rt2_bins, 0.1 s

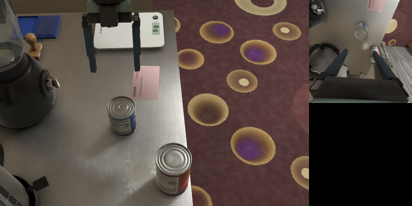R 227 -357 221, 33 0 -94, 0 100 0, 80. Camera 735 -284 740, -62 1 -79, 3 100 -1

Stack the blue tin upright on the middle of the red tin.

0 121 128 112 127 121 128 0
